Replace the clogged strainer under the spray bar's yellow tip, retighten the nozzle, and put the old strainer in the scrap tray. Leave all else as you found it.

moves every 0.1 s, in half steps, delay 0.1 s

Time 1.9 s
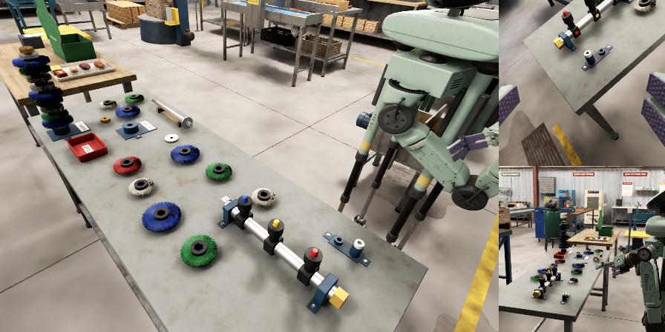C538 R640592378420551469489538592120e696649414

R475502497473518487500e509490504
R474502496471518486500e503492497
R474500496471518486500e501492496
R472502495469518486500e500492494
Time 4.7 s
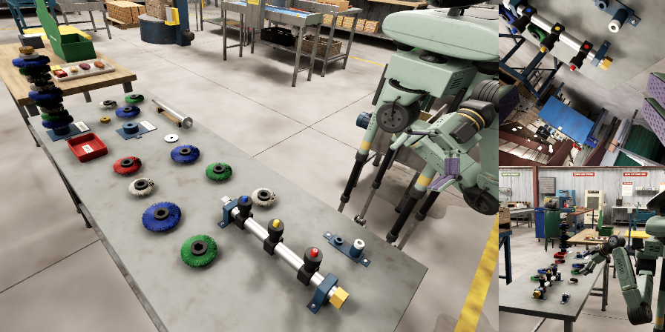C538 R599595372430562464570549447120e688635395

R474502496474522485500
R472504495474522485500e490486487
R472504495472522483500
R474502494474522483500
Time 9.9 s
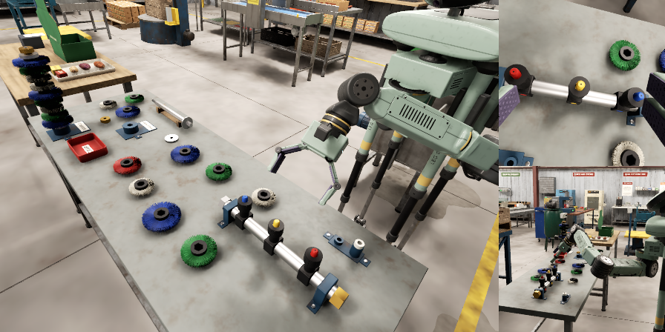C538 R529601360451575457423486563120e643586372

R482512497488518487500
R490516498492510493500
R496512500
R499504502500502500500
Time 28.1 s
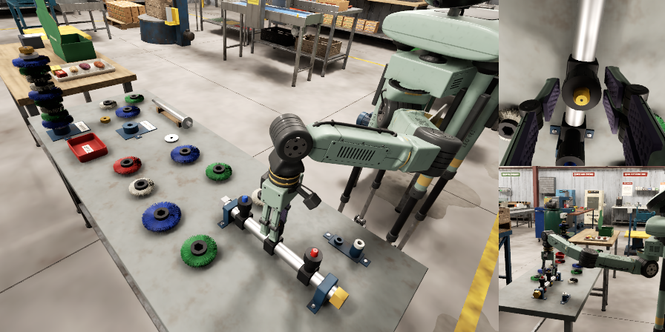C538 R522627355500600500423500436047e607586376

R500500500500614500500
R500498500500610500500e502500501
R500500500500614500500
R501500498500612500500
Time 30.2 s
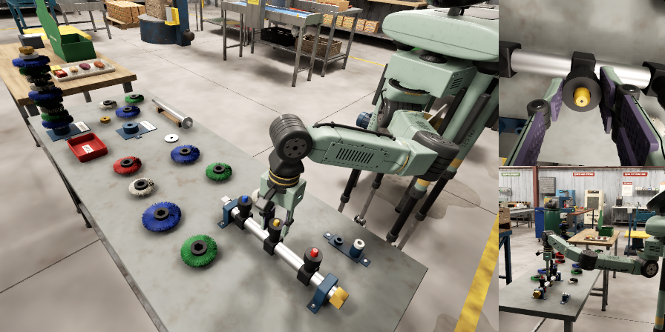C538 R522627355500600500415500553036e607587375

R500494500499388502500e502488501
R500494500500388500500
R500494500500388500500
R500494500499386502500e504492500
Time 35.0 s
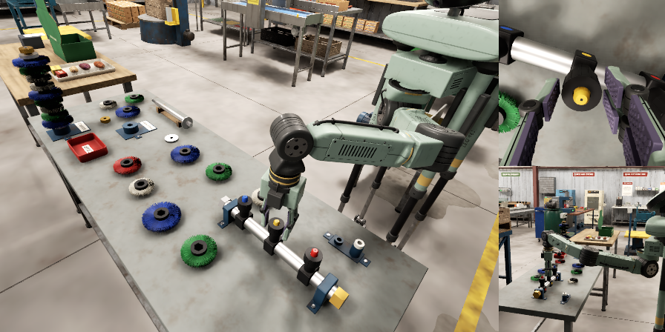C538 R522627355500600500583500444047e608582376

R499500502500612500500
R500500500500612500500e498504499
R500500500500610500500
R500500500500612500500
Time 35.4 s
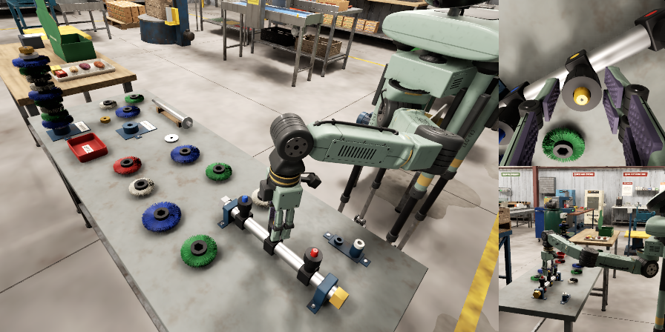C538 R522627355500600500514500401047e608583376

R500500500500610500500e498504499
R500500500500610500500
R500500500500612500500e500502500
R500502500500614500500
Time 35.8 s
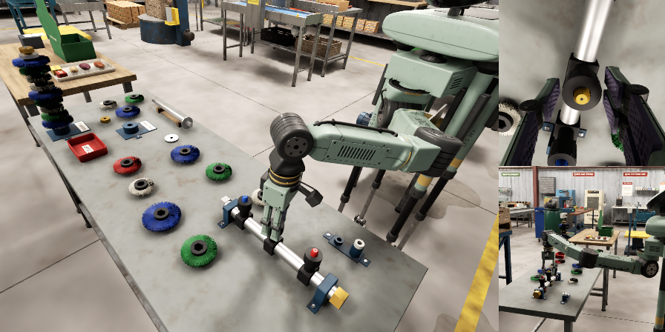C538 R522627355500600500437500422047e607584376

R500500500500610500500
R500500500500612500500e500504500
R500500500499612502500
R501500498499612502500e503502499
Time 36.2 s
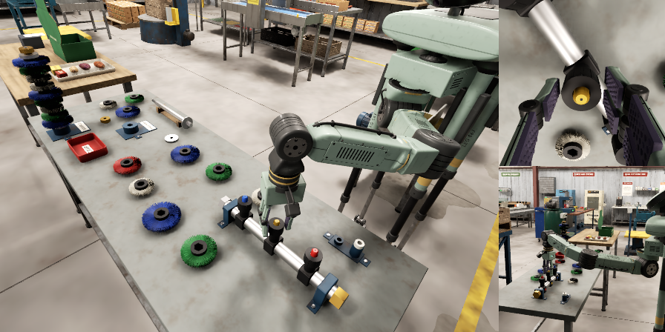C538 R522627355500600500400500494047e607586376

R501500498500610500500
R500500500498612499500
R499500502500612500500e500502500
R500500500500606500480
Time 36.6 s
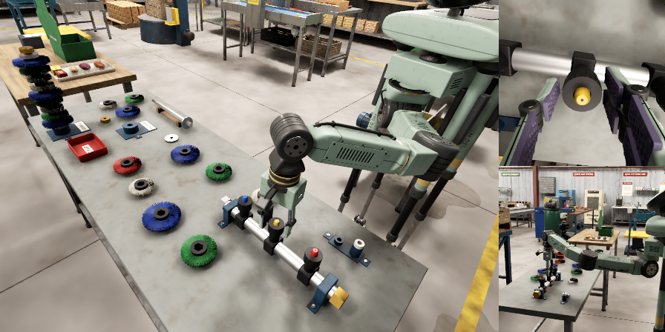C538 R522627355500600500427500569047e607587375

R501498498500572500500
R500500500500532500500
hold
hold
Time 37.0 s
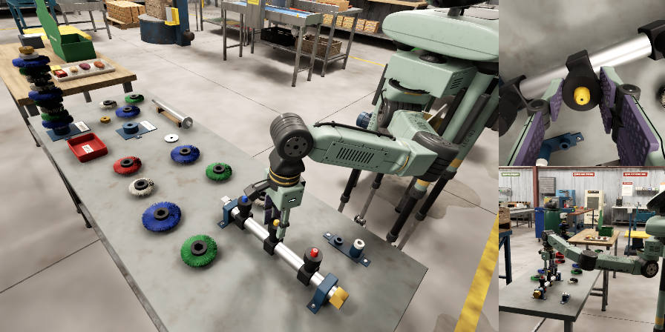C538 R522627355500600500463500593036e607588375

R500500500500500500500
hold
hold
R500500500500458500500e502494501
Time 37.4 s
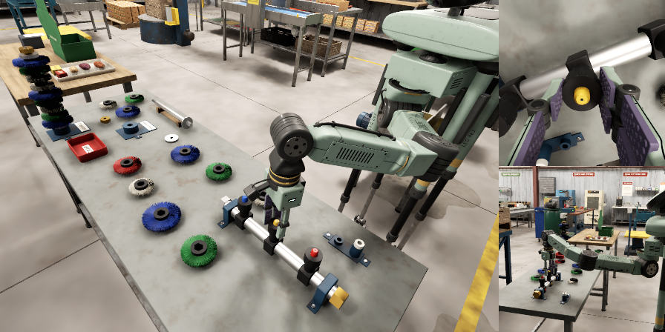C538 R522627355500600500463500593036e607588375

R500498500500416500500
R500498500500398500500e502492501
R500496500500396500500
R500496500500396500500
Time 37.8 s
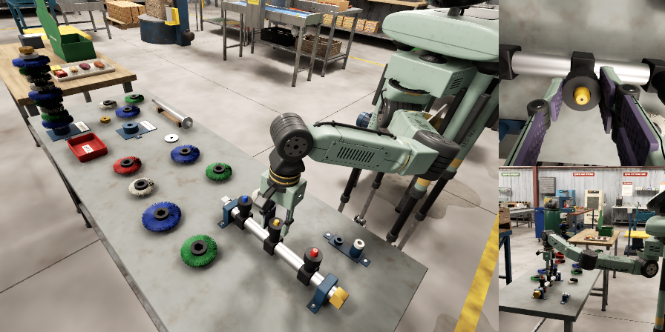C538 R522627355500600500413500550036e607586375

R500494500500396500500e499492502
R500494500500398500500
R500494500500396500500e499490502
R500494500500398500500
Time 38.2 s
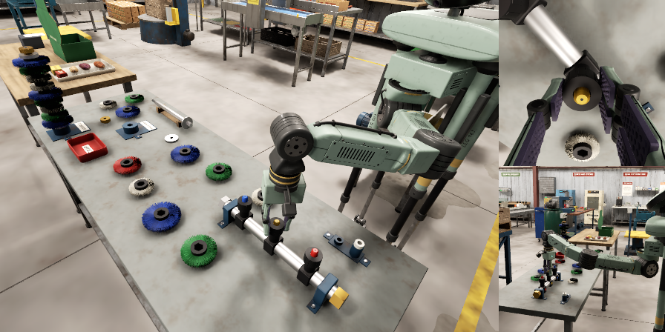C538 R522627355500600500403500476036e607586375

R500494500500398500500e499490502
R500494500500396500500
R500498500500404500500
R500504500500438500500e500496500
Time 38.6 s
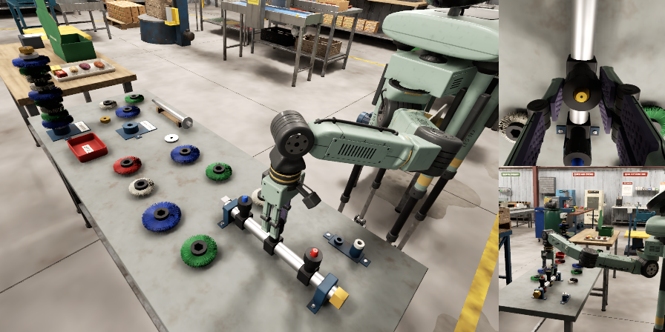C538 R522626355500600500438500422036e607584376

hold
hold
R500500500500500500500
hold
R500498500
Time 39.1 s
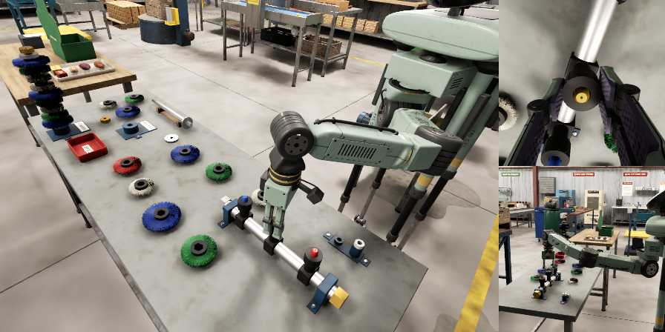C538 R522626355500600500454500411036e608584376

R500486500
R500470500
R500460500
R500458500
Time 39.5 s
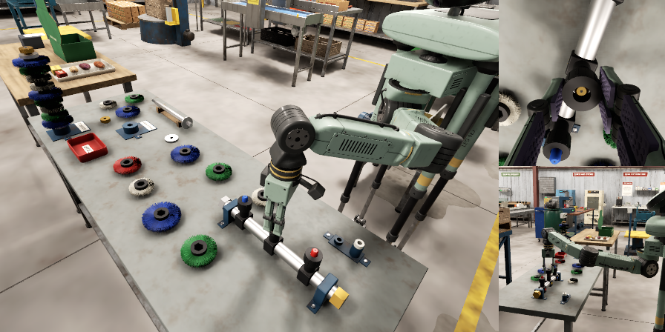C538 R522622355500600500454500411036e607582376

R501456503500502500500
R505460504501506498500
R515468512500514500500e510478502
R525484518500524500500
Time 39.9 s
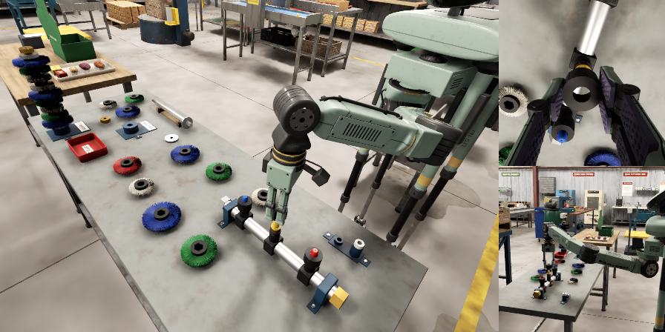C538 R522613356500600500451500413036e606578378

R534496524500532500500
R535504525503534499500
R537512525501536498500e547496490
R535514527500534500500e552486494
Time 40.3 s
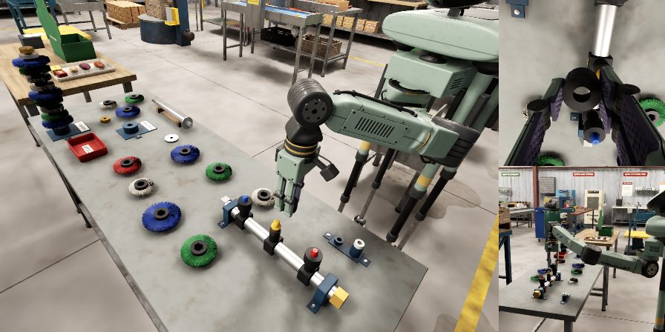C538 R530613361500600499430500429036e616577375

R537514527502536501500e545490494
R537514527503536499500
R537516527501536498500
R535522527500534500500
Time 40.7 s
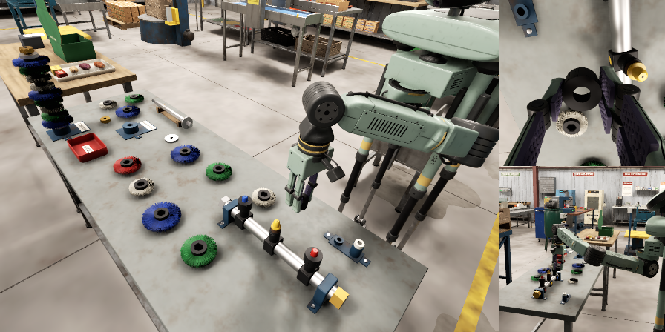C538 R538616367500600499413500450036e625577374

R535540525502534501500
R532560521503532499500e539536489
R525574518501524498500e532536491
R516580513500514500500e524538492
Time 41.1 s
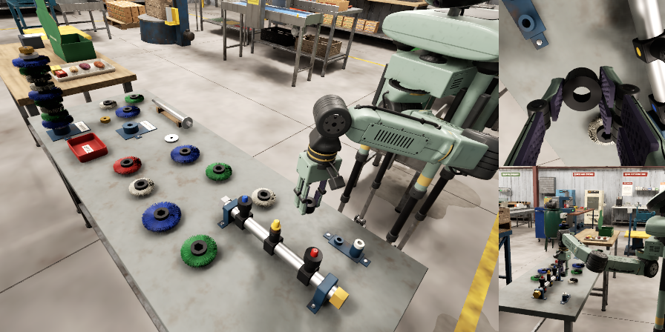C538 R544626372500600500405500469036e632582372

R508580507500508500500
R504576501
R500560500
R500540500
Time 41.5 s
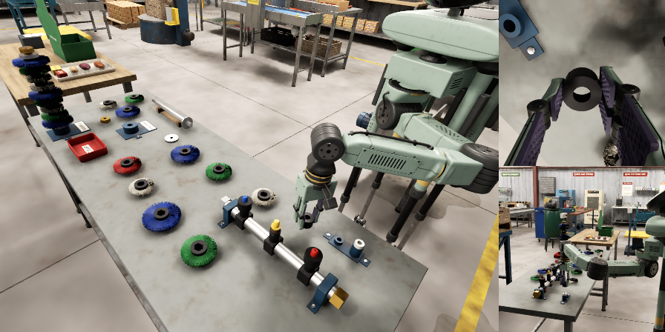C538 R546642373500600500403500474036e635591370

R500522500
hold
hold
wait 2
R500508500
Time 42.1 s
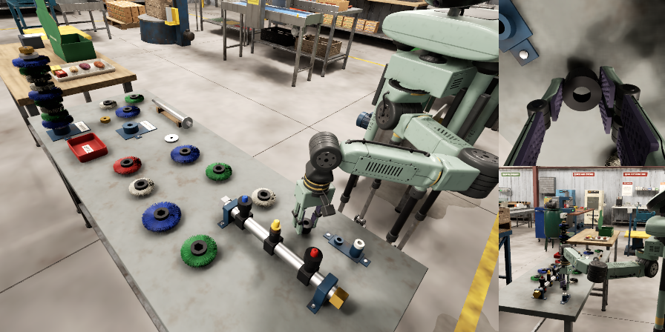C538 R546646373500600500403500474036e636595370

R500518500e500500500
R500520500
R500512500
R500506500
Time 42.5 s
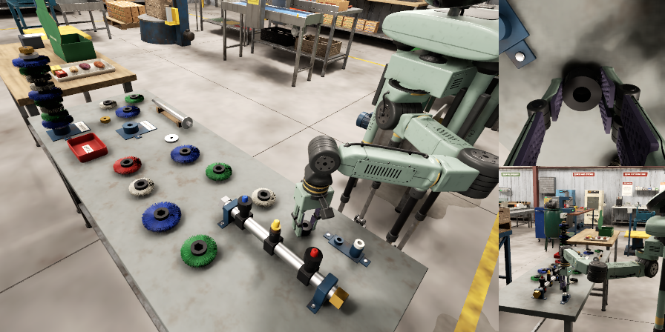C538 R546649373500600500403500474036e636595370

hold
hold
R500500500500500500514
hold
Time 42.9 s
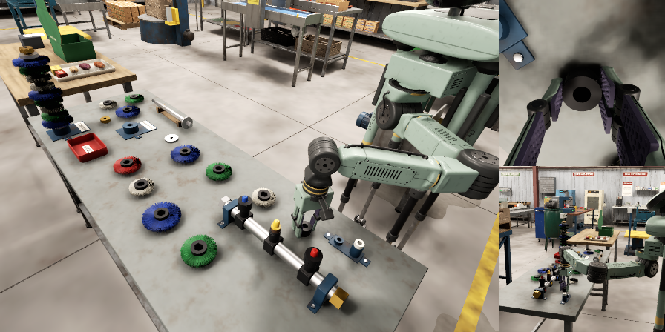C538 R546650373500600500403500474036e636595370

hold
hold
hold
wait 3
R500484500
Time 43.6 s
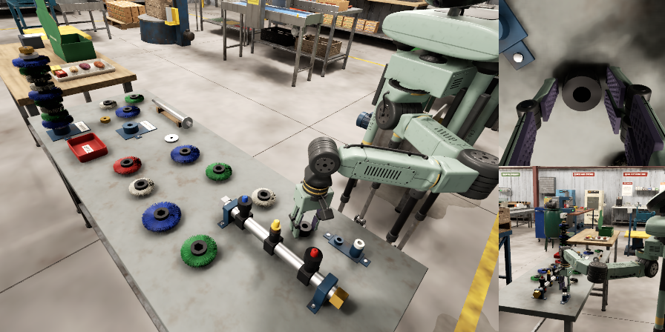C538 R546650373500600500403500474050e636595370

R500464500
R500446500
R500434500500502500500
R498422499500504500500e493458506
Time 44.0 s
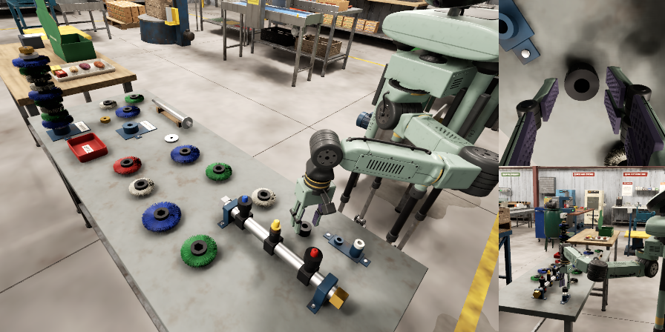C538 R546643373500600500403500474050e636593370

R495416496497506501500e493450508
R490414492490512503500e490452509
R485420488486518503478e486456509
R482440486483524504500e488466508
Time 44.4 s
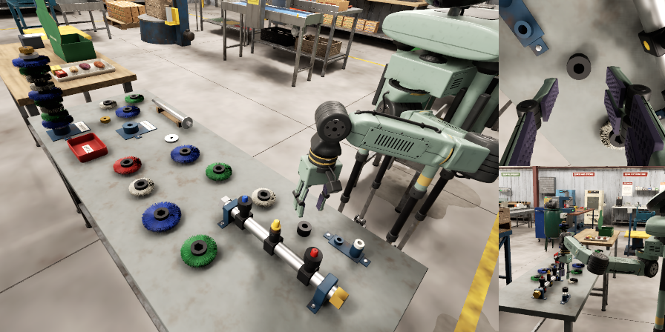C538 R545626372499600497402498479050e634583372

R479462483481530505500e493478506
R475480482479532505500e494488504
R475488482478530506500e495492502
R477492482480530507500e502496501
